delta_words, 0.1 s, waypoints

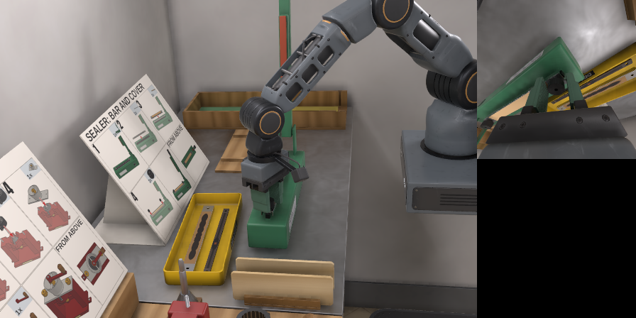R 16 609 1091, 1 100 0, -63 1 -78, 34. Base. Camera 1559, -3 42 91, 100 8 0

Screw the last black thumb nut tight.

R left 1 cw 1 close 34 B500500500
